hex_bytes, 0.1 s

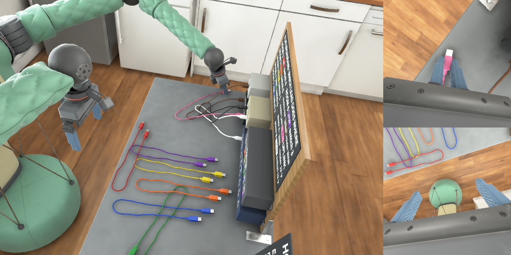R -233 594 535, 0 100 0, -23 0 -97, 110. L 232 885 1108, 39 91 11, 27 0 -96, 14. Camera 902, 6 72 69, 100 -8 0

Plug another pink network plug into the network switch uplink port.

80080080080080080000083A804767800800800FFF
